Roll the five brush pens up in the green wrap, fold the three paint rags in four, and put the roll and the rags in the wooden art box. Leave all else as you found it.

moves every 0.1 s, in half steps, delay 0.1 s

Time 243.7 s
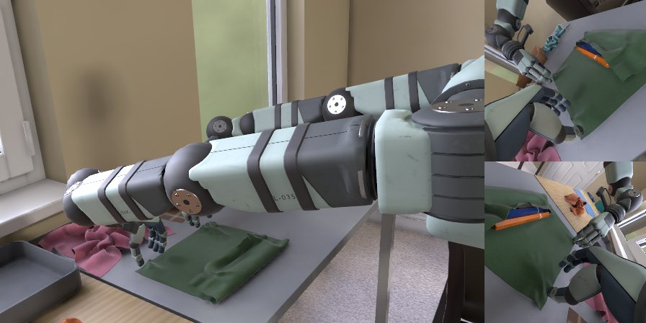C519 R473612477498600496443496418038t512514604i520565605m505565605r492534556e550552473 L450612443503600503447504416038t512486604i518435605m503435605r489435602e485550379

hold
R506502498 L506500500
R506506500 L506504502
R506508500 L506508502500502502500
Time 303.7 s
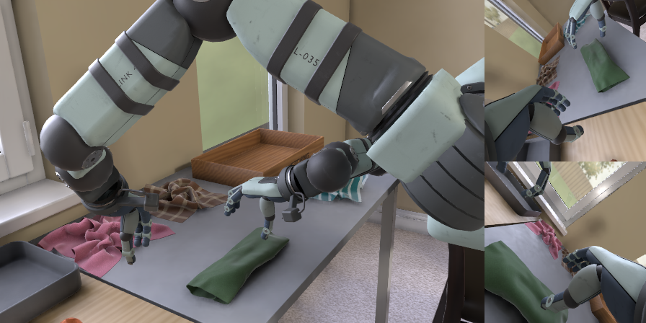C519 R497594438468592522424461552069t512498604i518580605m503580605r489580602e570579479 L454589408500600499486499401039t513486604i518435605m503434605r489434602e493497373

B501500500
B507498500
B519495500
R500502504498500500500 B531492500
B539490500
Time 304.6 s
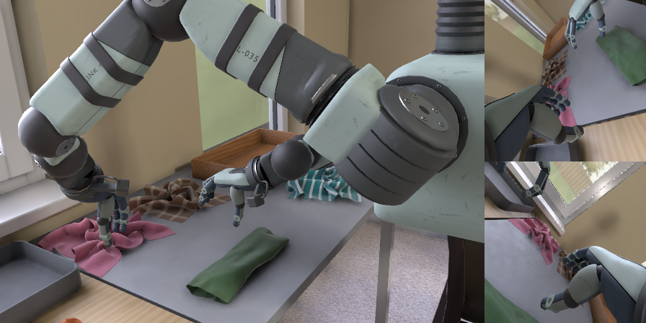C519 R482595455468592521424462553069t512498604i518580605m503580605r489580602e554579496 L438590426500600499486499401039t513486604i518434605m503434605r489434602e478497390

hold
hold
hold
hold
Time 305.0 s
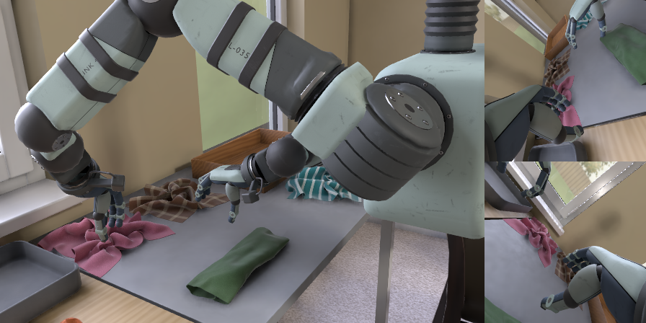C519 R482594455468592522424461552069t512498604i518580605m503580605r489580602e554579497 L439589426499600500486500401039t513486604i518434605m503434605r489434602e478497391

hold
hold
hold
hold
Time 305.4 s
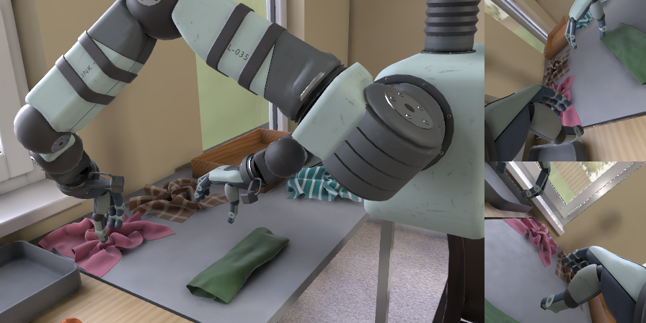C519 R481594456468592522424461552069t512498604i518580605m503580605r489580602e554579497 L438590426500600499486499401039t513486604i518434605m503434605r489434602e478497391

Re496488508
Re488470516
Re485462518
R502498502e484460516
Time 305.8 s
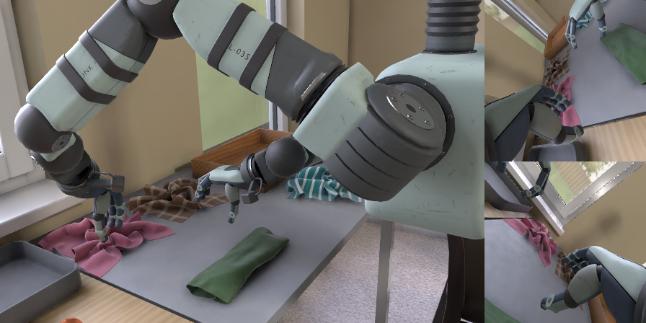C519 R481594456468592522424461552069t512498604i518580605m503580605r489580602e553576498 L438589426500600499486499401039t513486604i518434605m503434605r489434602e478497391

Re482460513
Re480460507
Re478460503
Re476458499
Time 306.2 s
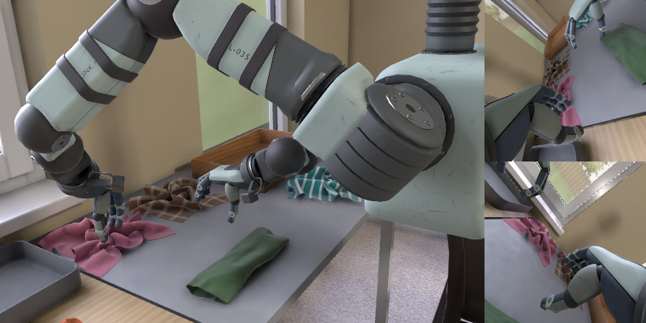C519 R481594456468592522424461552069t512498604i518580605m503580605r489580602e549567501 L438589426500600499486499401039t513486604i518434605m503434605r489434602e478497391

Re476462497
R502498502e474460491
Re472456485
Re471458483
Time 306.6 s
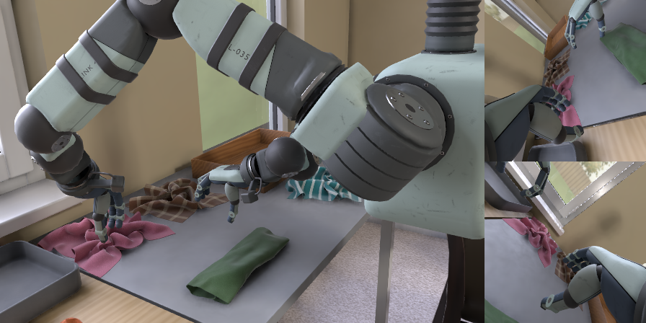C519 R481594456468592522424461552069t512498604i518580605m503580605r489580602e543557500 L438589426500600499486499401039t513486604i518434605m503434605r489434602e478497391

Re471460479
Re471460475
Re469458471
Re469458465
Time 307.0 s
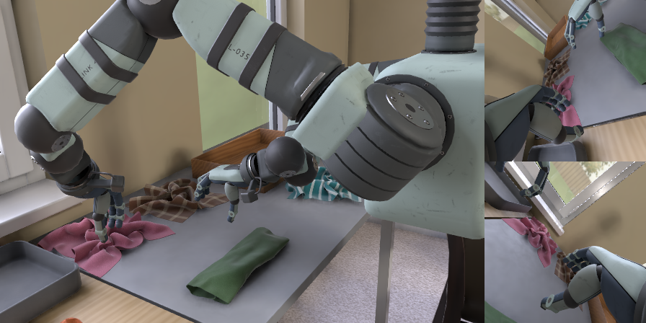C519 R481594456468592522424462552069t512498604i518580605m503580605r489580602e536547496 L438589426500600499486499401039t513486604i518434605m503434605r489434602e478497391

R502498500e479472473
R502496500
hold
hold
